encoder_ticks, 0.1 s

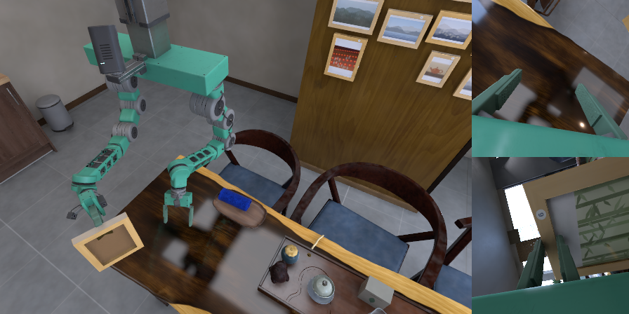R joints -20 -8 65 48 86 -50 35, 598 142 468, 50 87 0, 0 0 -100, 22. L joints -4 -36 15 133 21 -101 -129, 363 253 231, 48 15 -86, 29 -96 0, 104. Torso joints 395. Base. Camera 806 756 1289, -62 -30 -72, -43 90 0
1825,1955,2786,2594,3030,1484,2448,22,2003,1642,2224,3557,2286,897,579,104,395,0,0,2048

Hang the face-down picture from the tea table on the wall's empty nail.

1825,1956,2785,2594,3032,1485,2446,0,2003,1643,2224,3556,2286,897,579,104,395,7,31,2091
